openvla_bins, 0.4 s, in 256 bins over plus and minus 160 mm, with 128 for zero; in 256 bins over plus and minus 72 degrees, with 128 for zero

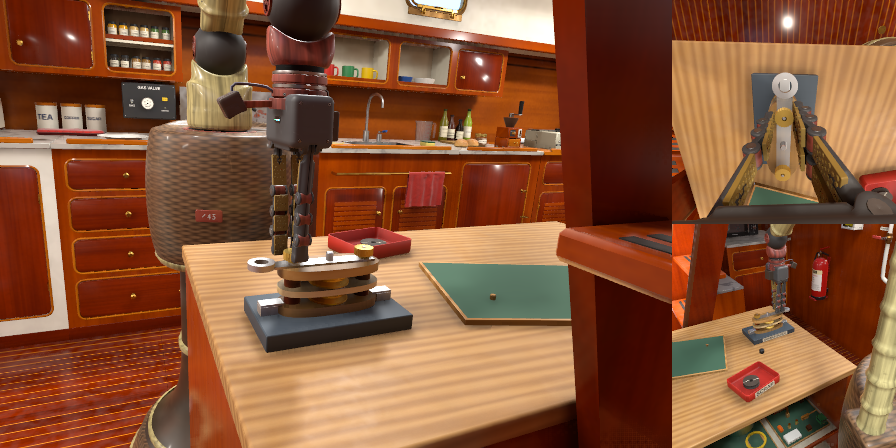R -52 23 579, -5 97 25, -46 -25 86, 24. Base. Camera 285, 6 -97 -25

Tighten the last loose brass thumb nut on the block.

128 128 128 123 216 151 27 128 128 128
